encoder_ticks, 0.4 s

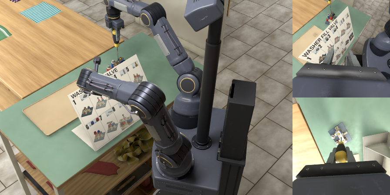R joints 8 38 -35 54 4 82 92, 518 -500 249, 0 0 -100, -80 60 0, 29. L joints -21 13 2 102 24 59 -80, 394 -7 340, -1 -67 -74, -100 1 0, 46. Torso joints 585. Base. Camera -93 1092 1383, 20 -70 -68, -97 -25 -2
2142,2475,1652,2661,2093,2980,3095,29,1815,2198,2066,3209,2318,2716,1140,46,585,0,0,2048

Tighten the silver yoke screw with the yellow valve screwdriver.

2097,2499,1539,2664,2174,2977,3639,0,1815,2198,2066,3209,2318,2716,1141,46,585,0,0,2048
